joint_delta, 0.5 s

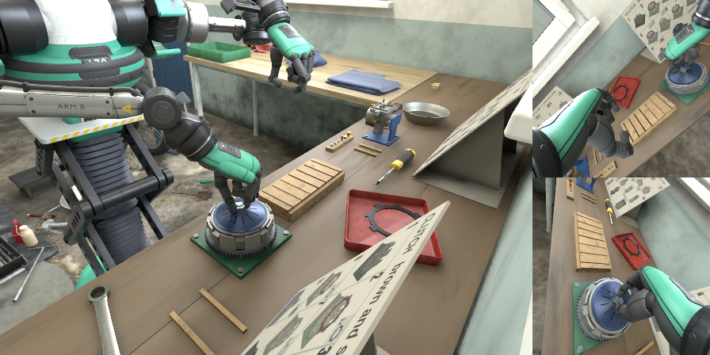R joints 89 30 -93 90 78 -45 12, 520 75 89, 0 0 -100, 62 79 0, 3, tips 8 33 125, 17 58 125, 7 44 64, -9 41 57, -21 41 52. L joints 73 74 -50 125 70 -80 37, 444 302 228, 1 0 -100, -98 17 -1, 26, tips 16 -18 106, 16 -75 107, 6 -43 74, -10 -41 66, -22 -39 59. Torso joints 233. Base. Camera 858 -232 436, -56 63 -54, 75 67 0

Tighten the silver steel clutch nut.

R502504493512457499564497t519541479i505469484m500501499r499501499l500500500 L500498499497500500498500i500501500m500499499r500500500l500500499 B500500500
